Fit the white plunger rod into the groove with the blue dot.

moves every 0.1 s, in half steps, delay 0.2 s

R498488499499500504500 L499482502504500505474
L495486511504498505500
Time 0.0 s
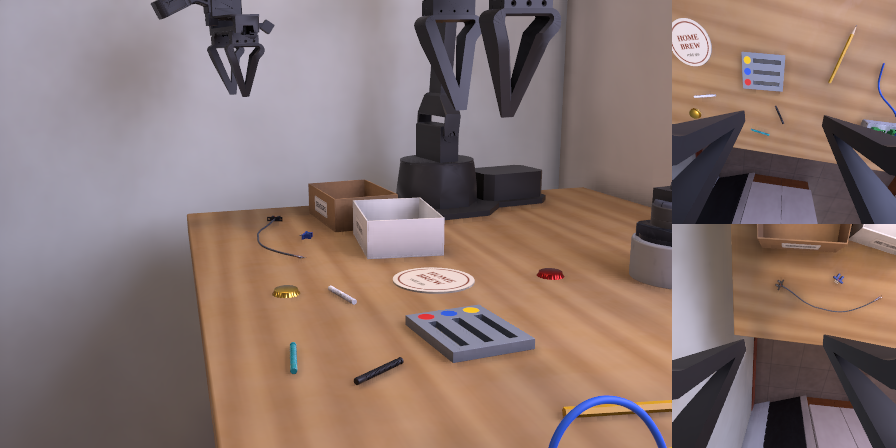C513 R464514524502600501533500406066 L528513390502600499533498406066

L488492525504496505500
L474506550505490503500
L460526574506482502500
L453542591507472500500
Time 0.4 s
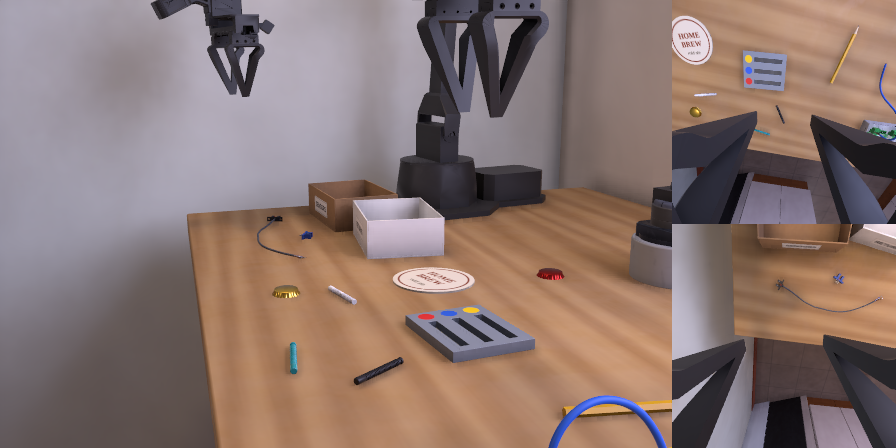C513 R464514524502600501533500406066 L528513391502600499534498406046

L448554598508462498500
L447556600511456498500
L449554596511450498500
L453550591513444499500
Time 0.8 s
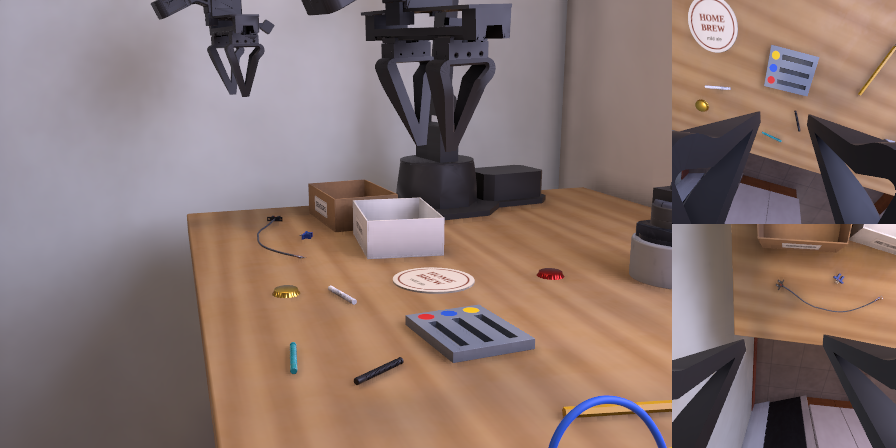C513 R464514524501600501533500406066 L521521402503600501547499412040

L456544586513438499500
L460538581516434501500
L463534576518432502500
L467532567518430502500
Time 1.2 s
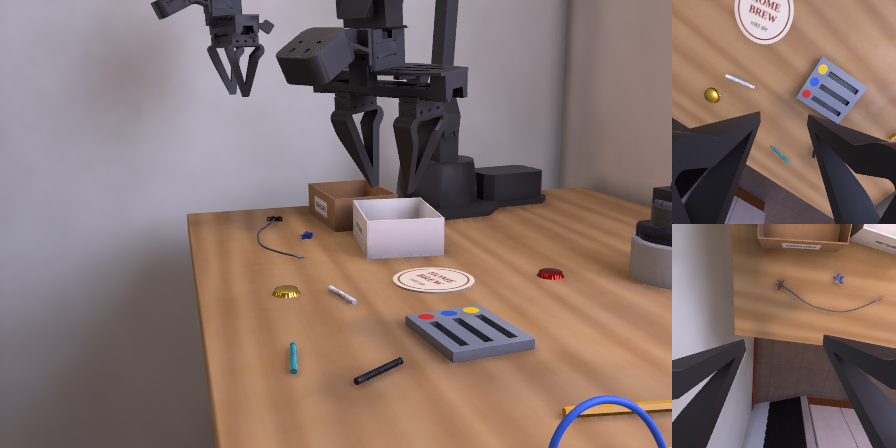C513 R464514524501600501533500406066 L513533415505600506572500431040

L471532558518430502500
L475518551518430505500
L477502545519430508500
L479496541519430508500
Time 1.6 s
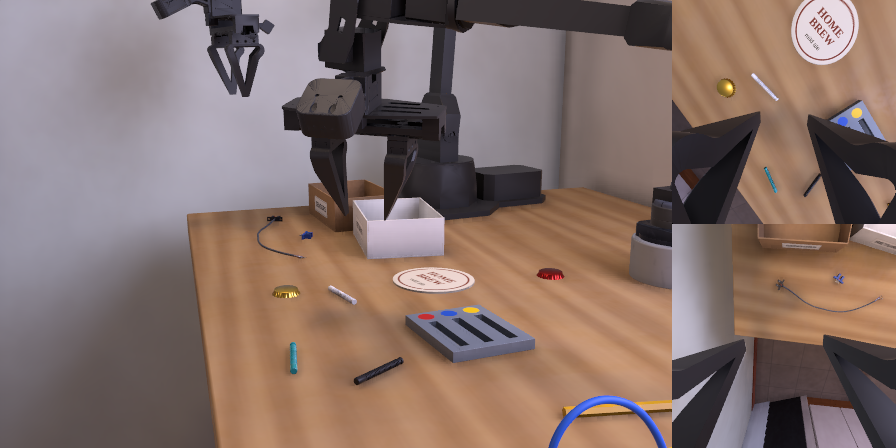C513 R464514524501600501533500406066 L507542426501599515595504469040

L481492538519430511500
L482484534518430512500
L484482530517432514500
L488480525517442514500
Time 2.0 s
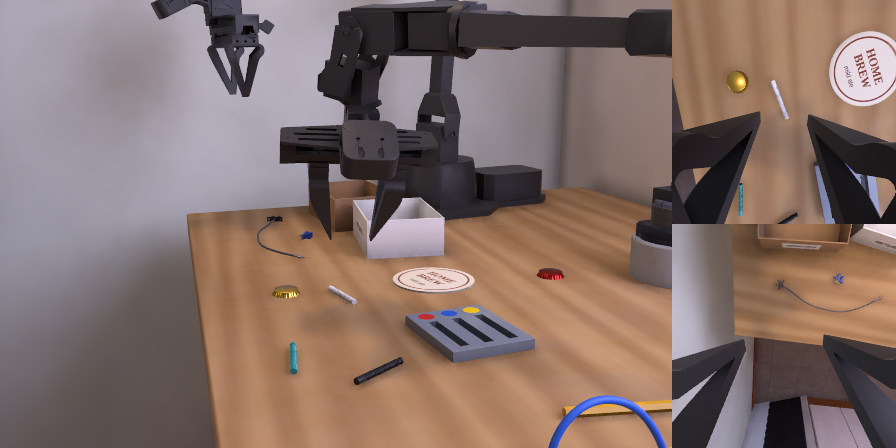C513 R464514524501600501533500406066 L504549431493598520599505510040

L489480519513456513500
L492476516511472512500
L492468512
L495460511
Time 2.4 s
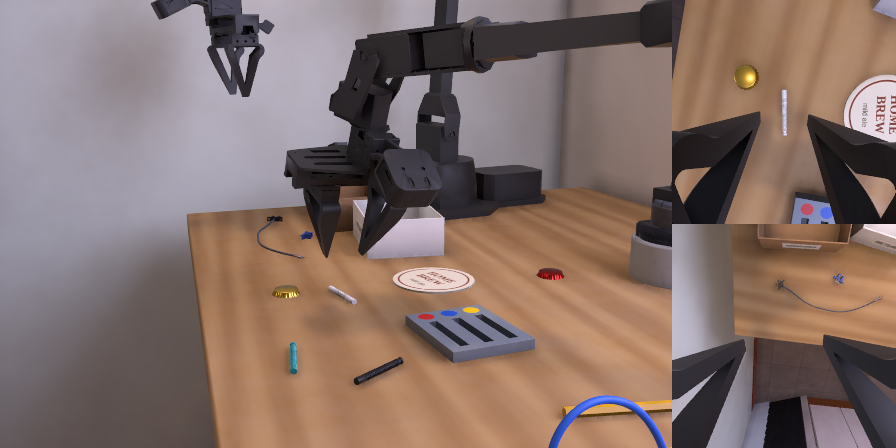C513 R464514524501600501533500406066 L502554433483596521591507541040

hold
hold
hold
L496452509507498507480
